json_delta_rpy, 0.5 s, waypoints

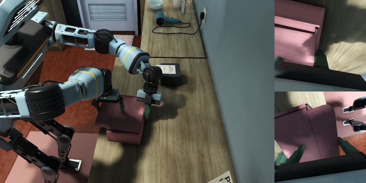R 477 0 87, 8 0 -100, -100 1 -8, 109. L 645 17 49, -7 -50 -86, 100 -5 -5, 0. Base. Camera 746 -685 914, -14 70 -70, 99 17 -3

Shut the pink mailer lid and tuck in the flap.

{"right": {"position": {"x": 5.2, "y": -0.6, "z": -2.3}, "rotation": {"roll": 0.1, "pitch": -2.8, "yaw": 0.2}, "grip": 0.98}, "left": {"position": {"x": -1.6, "y": -1.0, "z": 0.0}, "rotation": {"roll": -0.1, "pitch": 0.2, "yaw": -0.2}}, "base": {"forward": -0.1, "left": 0.0, "turn_left": 0.0}}
